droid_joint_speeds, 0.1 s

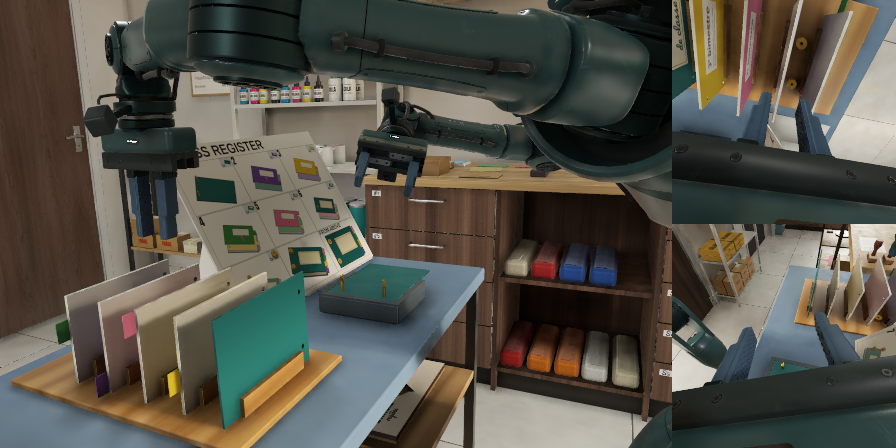R joints 68 15 -67 80 -53 71 -81, 408 113 203, -48 79 -38, 79 58 20, 64. L joints 108 62 -107 79 -82 91 123, 500 436 180, 0 1 -100, 95 30 1, 28. Torso joints 400. Base. Camera -121 743 322, 69 -69 -22, -71 -70 -3

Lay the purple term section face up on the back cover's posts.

[-0.66, -0.24, 0.27, -0.24, 0.37, -0.70, 0.06, 0.42, -0.01, 0.03, 0.00, 0.04, -0.01, -0.02, 0.02, 0.75, 0.000, 0.000, 0.000, 0.00]
